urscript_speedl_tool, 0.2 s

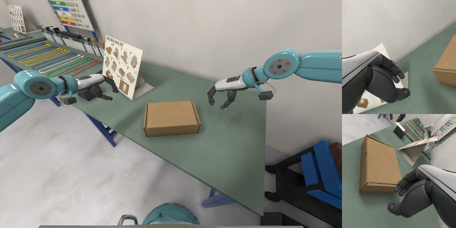R 196 332 347, 0 100 1, -82 -1 57, 27, tips 15 26 124, 21 68 125, 4 69 125. L -262 323 403, 31 92 26, -41 37 -83, 24, tips 15 -27 124, 21 -66 126, 4 -67 125. Base. Head 0 49. Camera 1301, 0 75 66, 100 0 0

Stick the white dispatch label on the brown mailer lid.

speedl(in_tool([0.000, -0.002, -0.002, 0.00, 0.00, 0.00]), a=5) # right
rq_move(176) # right
set_thumb([0.001, 0.005, -0.004]) # right
set_index([0.000, 0.000, 0.000]) # right
set_middle([0.000, 0.000, 0.000]) # right
speedl(in_tool([-0.198, 0.084, -0.072, 0.40, -0.10, 0.21]), a=5) # left
rq_move(185) # left
set_thumb([0.000, 0.000, 0.000]) # left
set_index([0.000, 0.000, 0.000]) # left
set_middle([0.000, 0.000, 0.000]) # left
set_base([0.000, 0.000, 0.00])
set_head([0.00, 0.00])
